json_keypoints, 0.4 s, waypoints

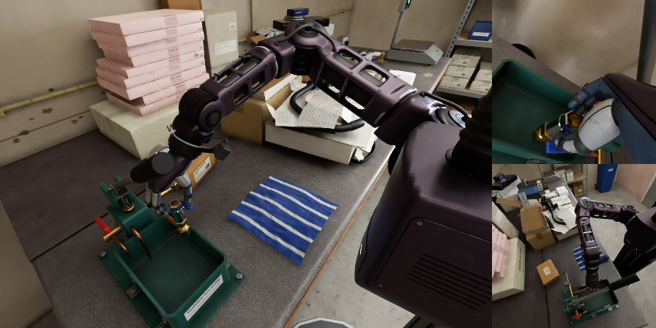R 464 101 210, 0 0 -100, 38 93 0, 34, tips 13 17 105, 18 65 105, 3 62 105, -10 60 102, -23 61 92. Camera 149 293 571, 45 -65 -62, -84 -54 -4
{"arm": {"points": [464.1, 101.7, 330.1, 454.0, 76.2, 210.2, 474.6, 126.6, 210.1], "thumb": [13.0, 16.6, 104.8], "index": [17.6, 64.8, 105.3], "middle": [3.4, 62.4, 105.4], "ring": [-10.3, 59.5, 102.3], "little": [-23.2, 61.2, 91.8]}}

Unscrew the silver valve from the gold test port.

{"arm": {"points": [464.0, 103.2, 330.1, 442.5, 93.4, 210.2, 484.3, 112.4, 210.0], "thumb": [13.0, 21.3, 104.3], "index": [17.7, 58.1, 105.4], "middle": [3.4, 57.0, 105.4], "ring": [-10.3, 55.5, 102.3], "little": [-23.2, 57.2, 91.8]}}
